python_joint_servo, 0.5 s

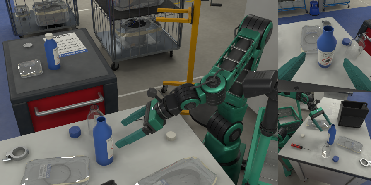R joints -54 -11 23 123 44 26 28, 570 323 1145, 74 26 -62, 29 -96 -6, 112. Camera 169 1099 1951, 32 -74 -59, -92 -39 0
arm.servo_j([-0.949, -0.193, 0.405, 2.149, 0.767, 0.457, 0.496])
arm.gripper.move(0.112)

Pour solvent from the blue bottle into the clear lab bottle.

arm.servo_j([-0.957, -0.159, 0.453, 2.174, 0.863, 0.395, 0.472])
